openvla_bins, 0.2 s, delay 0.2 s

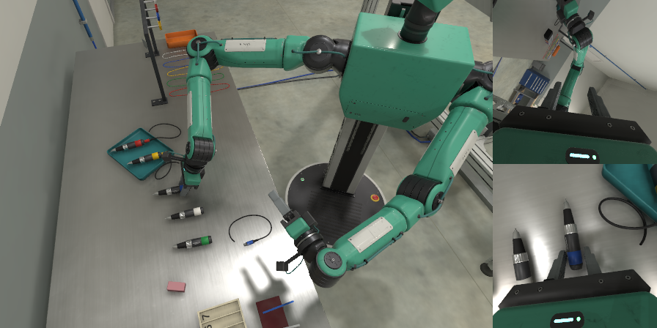R -226 86 1093, -40 63 67, -23 -77 59, 34. L 81 93 811, -49 -69 53, -37 -39 -84, 52. Camera 936, 0 -60 -80

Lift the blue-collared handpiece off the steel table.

129 127 128 128 127 129 0 128 128 128 128 128 128 120
